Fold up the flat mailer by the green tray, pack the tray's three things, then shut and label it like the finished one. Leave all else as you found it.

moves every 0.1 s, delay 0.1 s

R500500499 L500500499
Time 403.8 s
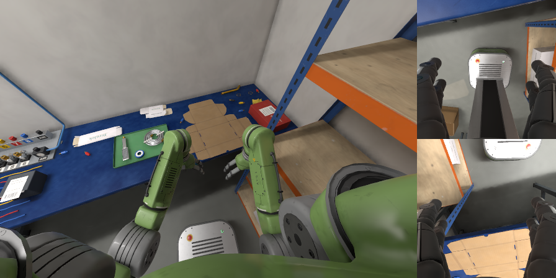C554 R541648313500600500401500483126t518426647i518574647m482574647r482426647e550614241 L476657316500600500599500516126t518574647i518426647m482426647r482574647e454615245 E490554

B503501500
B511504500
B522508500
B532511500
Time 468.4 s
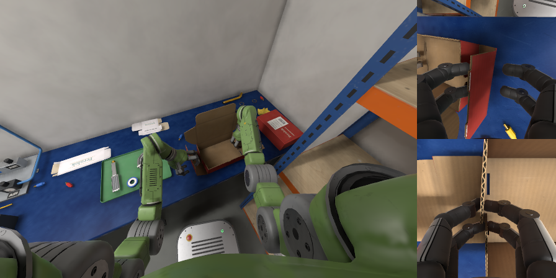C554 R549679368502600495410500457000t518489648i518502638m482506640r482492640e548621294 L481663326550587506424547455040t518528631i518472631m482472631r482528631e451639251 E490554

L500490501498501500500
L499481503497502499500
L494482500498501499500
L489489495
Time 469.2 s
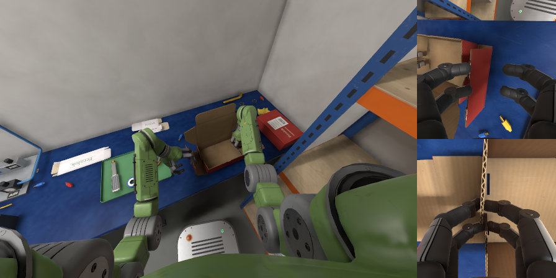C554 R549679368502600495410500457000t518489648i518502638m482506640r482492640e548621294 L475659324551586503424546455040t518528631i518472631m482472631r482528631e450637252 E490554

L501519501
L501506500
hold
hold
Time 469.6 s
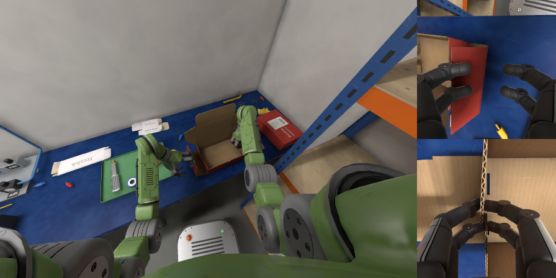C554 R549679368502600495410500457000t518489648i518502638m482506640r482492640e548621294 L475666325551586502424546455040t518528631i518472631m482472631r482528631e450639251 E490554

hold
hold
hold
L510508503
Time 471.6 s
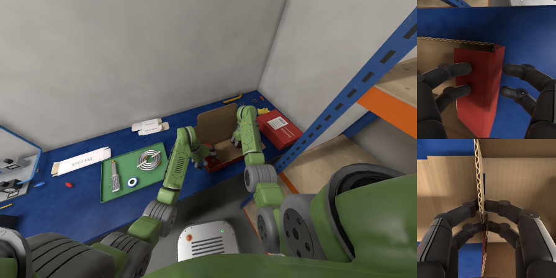C554 R549679368502600495410500457000t518489648i518502638m482506640r482492640e548621294 L501672336532595501414529457040t518528631i518472631m482469632r482528631e460637264 E490554

L500507499499501518500m500502499
L500507499499501518500m500502499
L500508499499501516500
L500510498499500510500
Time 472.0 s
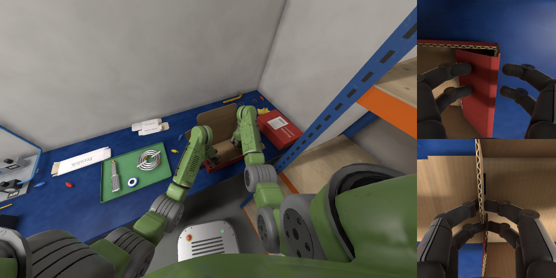C554 R549679368502600495410500457000t518489648i518502638m482506640r482492640e548621294 L501676336504600500409503459040t518528631i518472631m482471631r482528631e467633268 E490554

L499510498m500501500
L498507498m500501500
L498503499
hold
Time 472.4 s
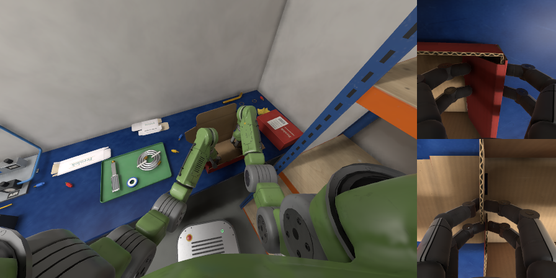C554 R549679368502600495410500457000t518489648i518502638m482506640r482492640e548621294 L501678336500600500409500459040t518528631i518472631m482472630r482528631e468633268 E490554

Lm500501500
L500501499t500498500r500497500
L500504500t500495500m500500501r500495500
L500508500m500500501r500495500
L498510499t500501500r500499500
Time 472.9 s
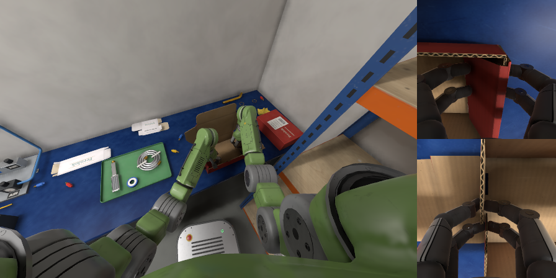C554 R549679368502600495410500457000t518489648i518502638m482506640r482492640e548621294 L501680336500600500409500459037t518525631i518472631m482471631r482525631e468633268 E490554

L498511498t500495497i500513495m500513495r500489495
L497510498t500488493i500524488m500524487r500479488
L497508498t500482490i500529483m500530482r500472482
L497506498t500487494i500520489m500520489r500478488
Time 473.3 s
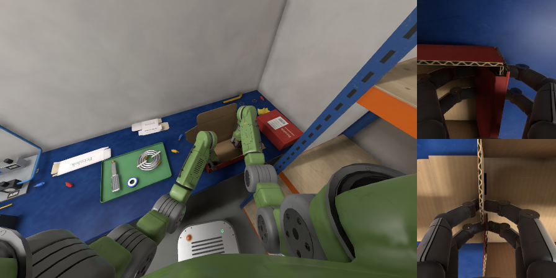C554 R549679368502600495410500457000t518489648i518502638m482506640r482492640e548621294 L500684336500600500409500459021t518519627i518482626m482482627r482519626e467634267 E490554

L498506498i500516492m500516492r500480490
L499503499t500490498i500515494m500515494r500481492
L499504499
L499504499m500516492
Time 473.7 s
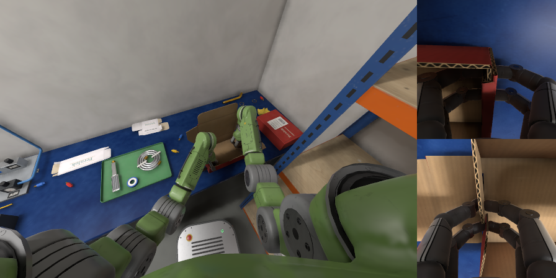C554 R549679368502600495410500457000t518489648i518502638m482506640r482492640e548621294 L500685336501600500409501459006t518512625i518490624m482489624r482512624e467635267 E490554

L498505499500501500500t500491496i500516491r500481490
L498504499502500496500t500491495i500516490m500516490r500481489
L498503498504500492500
L497503498505500489500
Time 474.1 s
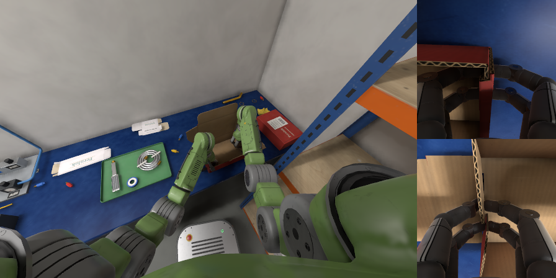C554 R549679368502600495410500457000t518489648i518502638m482506640r482492640e548621294 L499684336506600503409507459006t518511625i518489625m482489626r482511625e464637265 E490554

L496503498505500488500i500517489m500517488
L496503498503500492500
R499499499 L497503497502500496500t500492496i500518488m500518487
L497503498501500498500i500518487r500482490
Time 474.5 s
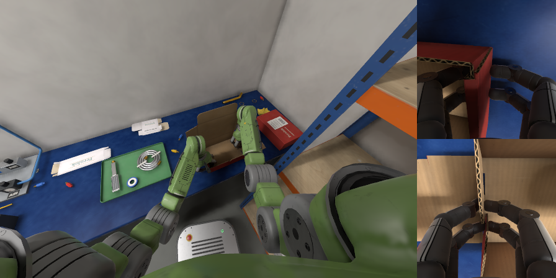C554 R549679368502600495410500457000t518489648i518502638m482506640r482492640e548621294 L499684336518598508411520460006t518511625i518489626m482489626r482511625e461639260 E491554

L498502498
hold
hold
L499503498499500502500t500496499i500514491m500514491r500486494
L499504498497500506500t500499501i500509494m500509494r500491497
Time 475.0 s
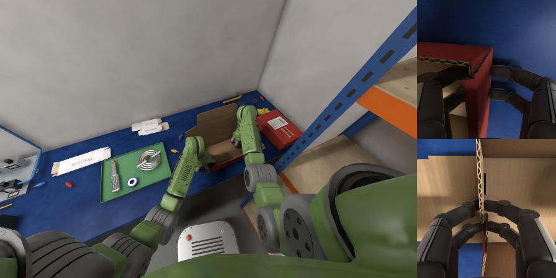C554 R549679368502600495410500457000t518489648i518502638m482506640r482492640e548621294 L499684335518598508411519460006t518511625i518489626m482489626r482511625e461639260 E490554

L499505499496501508500t500501502i500507496m500507496r500493499
L499505499496501508500t500502502i500504497m500505496r500496500
L499506498496500508500t500503502i500503499m500503498r500497501
L499505498496500507500i500501499m500501499r500497500
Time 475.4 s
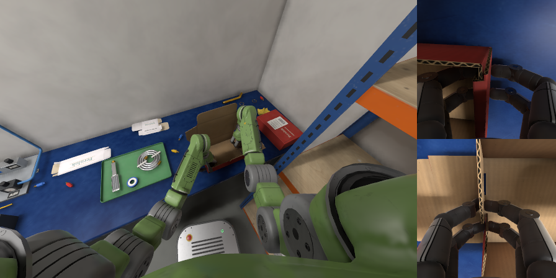C554 R549679368502600495410500457000t518489648i518502638m482506640r482492640e548621294 L499685336506600503409506459007t518513627i518490625m482490625r482512626e465636265 E490554

L499504498497500504500i500500501m500500501r500498500
Li500498503m500498503
Lt500498500i500500503m500500503r500496500
L499501499500501500500t500495500i500504501m500504501r500493500
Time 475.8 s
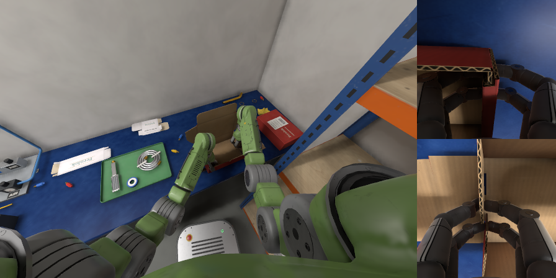C554 R549679368502600495410500457000t518489648i518502638m482506640r482492640e548621294 L498686335500600500409500459009t518514628i518489626m482489626r482512627e466635266 E490554

L499500499r500494500
Lr500494499
L500500499500500500500
Lr500494498
R499499499500500500500 L499499499
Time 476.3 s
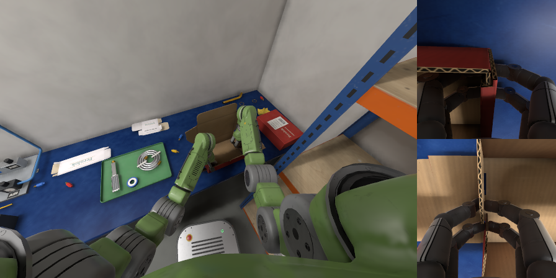C554 R549679368502600495410500457000t518489648i518502638m482506640r482492640e548621294 L498686335500600500409500459006t518511629i518489628m482489628r482511628e466635266 E490554

hold
hold
R500499499 L500500499
hold
hold
Rt500512495i500490495m500493497r500508497
R500500500 L499501499
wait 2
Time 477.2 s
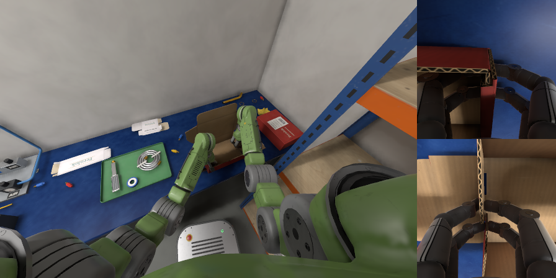C554 R549679368502600496410500457000t518489648i518502638m482507640r482492640e548621294 L498686335500600500409500459006t518511629i518489628m482489628r482510628e466635266 E490554

R495500497 L495501497
R490500495 L490501495
R487500494 L486501493i500505498
R485500493 L483501493m500505498
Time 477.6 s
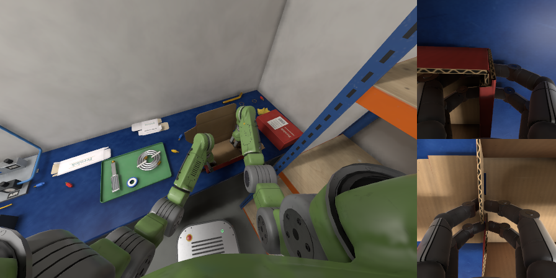C554 R547679367502600496410500457000t518489648i518502638m482507640r482492641e547622292 L496686334500600500409500459006t518511629i518489628m482489628r482510628e464636264 E490554

R482500492499501500500 L481501492
R481500491 L479501491
R480500491 L478501491500501500500
R479500490 L477501491
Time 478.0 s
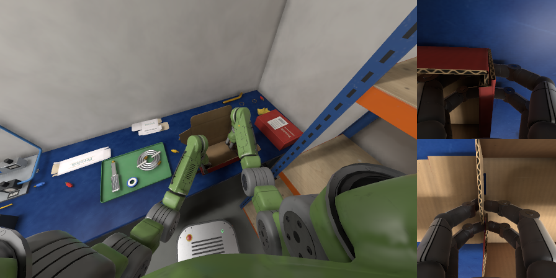C554 R539679364502600495409500458000t518488648i518502638m482507640r482492641e544623290 L488686331501600500409500459006t518511629i518489628m482489628r482510628e460638260 E490554

R479500490500500500500 L477501490
R479499490 L477501490
R478499490 L477501490500501501500
R478500490 L477501490
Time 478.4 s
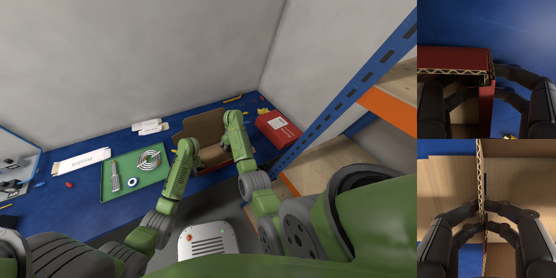C554 R532679361502600495409500458000t518489648i518502638m482507640r482492641e542624288 L480686328501600500408501460006t518511629i518489628m482489628r482510628e458639256 E490554

R480500491500501501500 L478501491
R481499492 L479501491
R483499492 L481501492
R485500493 L483501493
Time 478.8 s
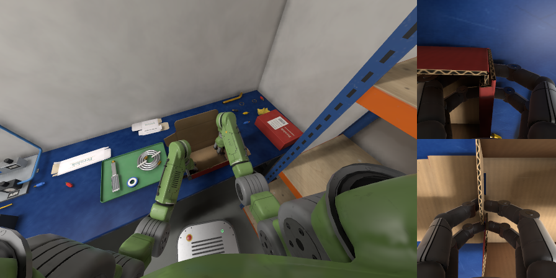C554 R522679357502600496409500458000t518488648i518502638m482507640r482492641e539625285 L470686324500600500408500460006t518511629i518489628m482489628r482510628e454640250 E490554

R487500494 L485501494500501500500
R489499494 L488501494
R493499496 L492501496
hold
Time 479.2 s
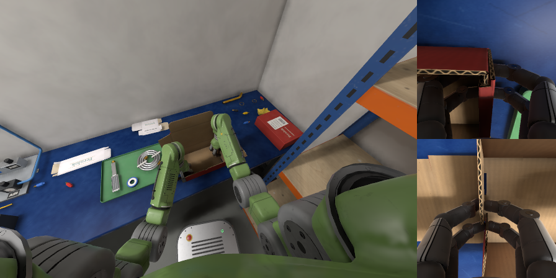C554 R517679354502600495409500458000t518488648i518502638m482507640r482492641e538625284 L466686322501600500408501461006t518511629i518489628m482489628r482510628e453640248 E490554

hold
hold
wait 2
R500499500
R500499500499500500500
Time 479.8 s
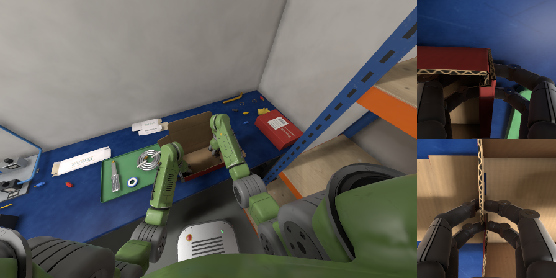C554 R517679354502600495409500458000t518488648i518502638m482507640r482492641e538625284 L465686322500600500408500461006t518511629i518489628m482489628r482510628e453640248 E490554

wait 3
L500500499
hold
hold
Lt500499500
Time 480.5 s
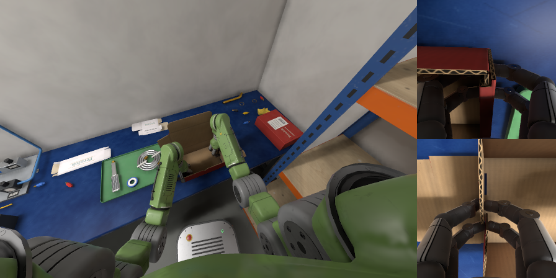C554 R517679354502600495409499459000t518488648i518502639m482507640r482492641e538625284 L465686322500600500408500461006t518511629i518489629m482489628r482510628e453640248 E490554

L500499499
Lr500494497
Lt500499499
hold
Rt500509497i500495498m500497499r500504499 Li500504498m500503498r500496498
R500498499t500503499i500499500m500499500r500501500 Lt500499500i500501500m500501500r500499500
R500497499t500499500i500501500m500501500r500499500 Lt500501500i500499500m500499500r500501500
Rt500499500r500499499 Lt500502500i500498500r500501500
R501494499t500498500i500501499m500502499r500498499 Lt500502500i500498500m500498500r500502500
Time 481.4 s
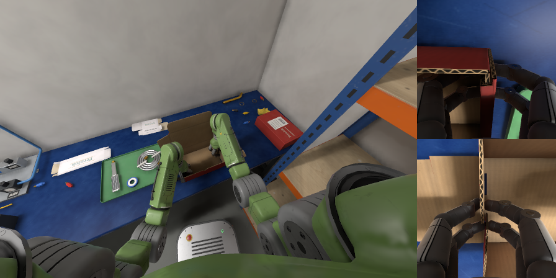C554 R517678354502600495409499458001t518487649i518504639m482508641r482491641e538625284 L465686322500600500408500461008t518512629i518488629m482488629r482511629e453640248 E490554

R501477500t500498500i500502499m500503499r500497499 L501499500t500503500i500497500m500497500r500502500
R505464502501501501500t500483501i500508496m500506496r500495496 L501498500t500507500i500494500m500493500r500507500
R519470508501501503500r500495496 L501497500t500512501i500488501m500487501r500513501
R533484513500501506500t500480500i500511496m500508495r500493495 L501497500m500489501
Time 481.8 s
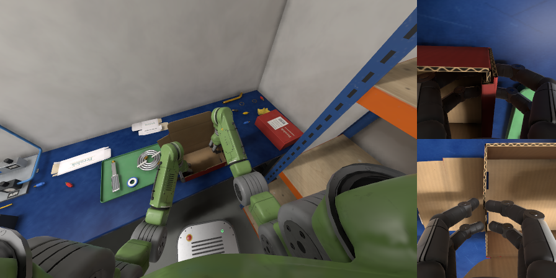C554 R521667356500600496409498459020t518474650i518509636m482512637r482487637e540620286 L465685322500600500408500461021t518519629i518482629m482481629r482518629e454640248 E490554

R540498516500501507500t500485498i500513496m500510495r500490495 L502498501m500493501r500508501
R542509516500499506500t501488497i500516496m500514495r500487495 L503500501t500503501i500497501m500497501
R540517514499496505500 L503501501
R538522512499493504500t500498498i500508499r500493498 Li500499501r500501501
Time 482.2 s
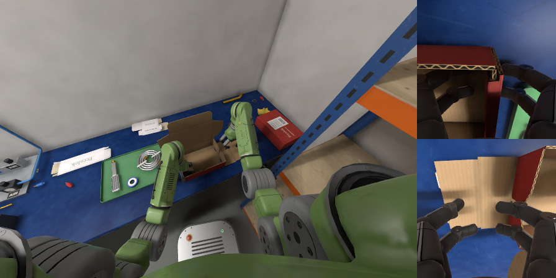C554 R537670363490599494410488458050t519458647i518524631m482525632r482475632e547620290 L466685323500600500408500461035t518526631i518475630m482474630r482525630e453640249 E490554

R537524511499492503500t500501496m500503499 L502500500
R533522510499493502500t500502495 L502501500
R519513506500496501500t500504494 L501503500
R506503501t500503495 L500505500
